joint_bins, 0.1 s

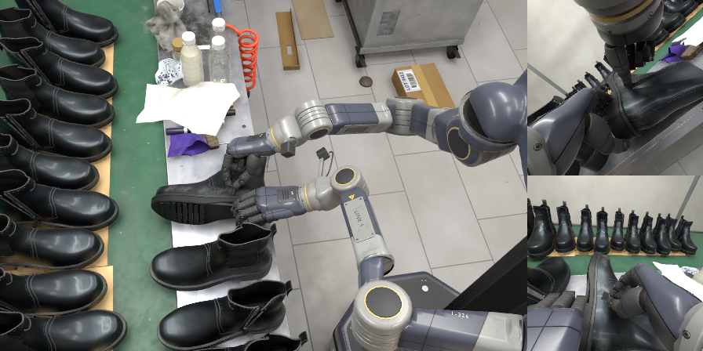R joints 75 46 -71 106 39 -60 50, 559 -308 79, 36 41 -84, 87 -46 15, 0, tips 16 38 124, 18 55 125, 6 44 64, -9 41 57, -21 41 52. L joints -28 81 -103 63 22 -82 98, 520 -232 49, 45 3 -89, -89 14 -44, 66, tips 16 -7 124, 22 -95 125, 4 -81 125, -12 -83 122, -28 -85 109. Torso joints 540. Camera 618 274 1125, -11 -49 -87, -99 16 4

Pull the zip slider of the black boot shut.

135 128 127 127 134 130 121 0 128 131 126 129 125 126 128 128 128 128 128 128 128 128 128 128 128 128 128 128 128 128 137 128 128 128 128 128 128 128 128 128 128 128 128 128 128 128 128
